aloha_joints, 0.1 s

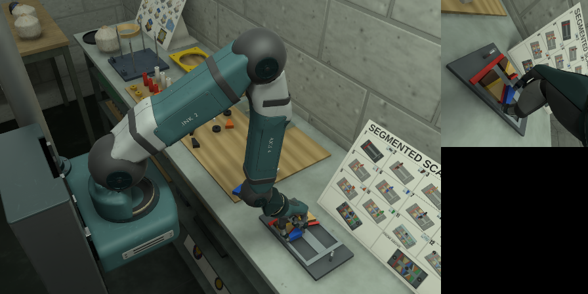R joints 18 50 135 -45 -24, 457 -126 45, 2 -26 -97, 100 2 1, 24, tips 17 20 124, 15 72 126, 7 45 63. Torso joints 789. Base. Camera -55 -600 939, 38 65 -65, 86 -52 -2
[0.309, 0.864, 2.351, -0.777, -0.412, 0.25, 0.017, 0.020, 0.124, 0.015, 0.072, 0.126, 0.007, 0.045, 0.063, 0.789, 0.000, 0.000, 0.000]

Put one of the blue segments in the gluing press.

[0.308, 0.864, 2.351, -0.777, -0.412, 0.09, 0.016, 0.028, 0.123, 0.016, 0.064, 0.124, 0.007, 0.045, 0.063, 0.789, 0.000, 0.000, 0.001]
